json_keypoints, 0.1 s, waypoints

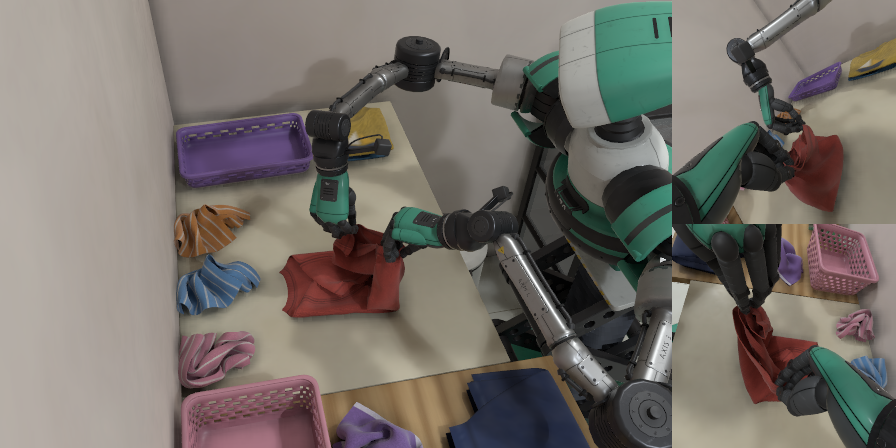R 526 -103 889, -37 -29 -88, 42 80 -44, 0, tips 15 46 122, 22 55 125, 4 53 123, -13 50 122, -28 52 109. L 464 19 929, 22 -21 -95, -67 67 -31, 0, tips 15 -39 125, 20 -51 126, 4 -48 126, -13 -47 122, -27 -49 109. Base. Camera 734 790 1772, -14 -71 -69, -98 19 0
{"right": {"points": [570.1, -67.8, 994.6, 522.0, -110.9, 892.9, 530.4, -94.9, 884.2], "thumb": [14.9, 46.1, 121.6], "index": [21.9, 54.6, 124.8], "middle": [3.7, 52.8, 123.5], "ring": [-12.5, 50.3, 121.8], "little": [-28.0, 52.4, 109.5]}, "left": {"points": [437.3, 44.3, 1043.2, 456.8, 25.3, 925.9, 470.3, 11.8, 932.0], "thumb": [15.0, -38.8, 125.1], "index": [20.3, -51.5, 125.9], "middle": [3.9, -48.3, 126.3], "ring": [-12.7, -47.1, 122.0], "little": [-27.1, -49.0, 109.5]}, "base": [0.0, 0.0, 0.000]}

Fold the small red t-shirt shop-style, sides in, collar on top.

{"right": {"points": [562.6, -82.0, 1013.9, 518.4, -118.0, 907.9, 528.9, -102.9, 900.2], "thumb": [17.0, 54.9, 117.7], "index": [20.9, 46.9, 121.8], "middle": [3.8, 51.8, 122.9], "ring": [-12.6, 50.7, 121.8], "little": [-27.9, 53.3, 109.5]}, "left": {"points": [454.9, 33.2, 1052.1, 466.7, 22.0, 932.7, 481.8, 8.5, 937.3], "thumb": [17.3, -58.9, 117.6], "index": [19.6, -40.0, 122.0], "middle": [4.6, -42.1, 123.1], "ring": [-12.7, -47.7, 122.0], "little": [-27.0, -49.7, 108.7]}, "base": [0.3, 0.0, 0.000]}
